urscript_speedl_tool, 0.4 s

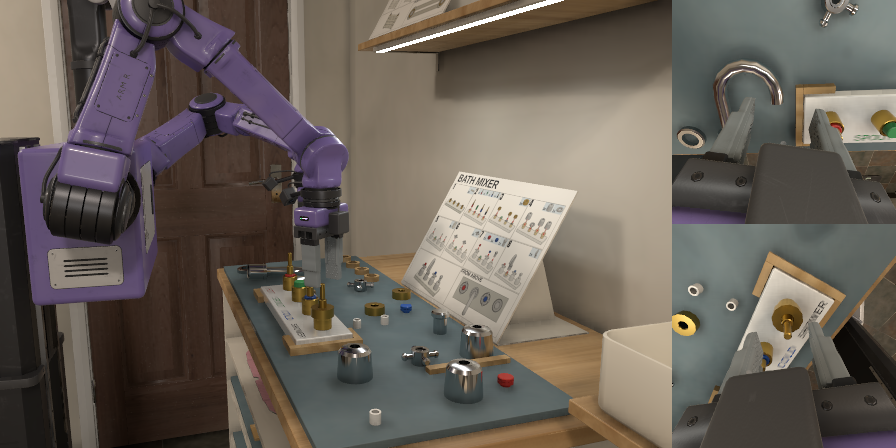R -25 268 1002, 1 100 1, -57 1 -82, 51. L -64 271 1330, 0 100 0, 7 0 -100, 60. Base. Camera 395, 0 17 98, 100 1 0

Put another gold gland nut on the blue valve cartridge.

speedl(in_tool([0.009, -0.093, -0.082, 0.00, 0.00, -1.53]), a=5) # right
rq_move(103) # right
speedl(in_tool([0.000, 0.000, 0.000, 0.00, 0.00, 0.00]), a=5) # left
rq_move(93) # left
set_base([0.000, 0.000, 0.000])
